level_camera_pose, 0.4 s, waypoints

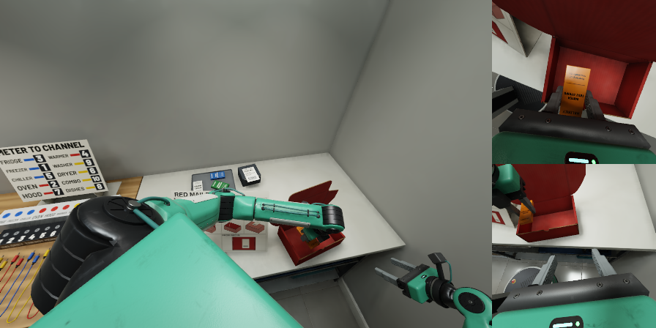R 488 678 209, -28 71 65, 92 0 39, 70. L 261 728 344, -8 98 19, 90 -1 43, 43. Base. Head 40 42. Camera 861, 0 68 74, 100 0 0
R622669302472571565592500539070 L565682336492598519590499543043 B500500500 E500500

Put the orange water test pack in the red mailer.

R622670302 L586687347492598519592500540031
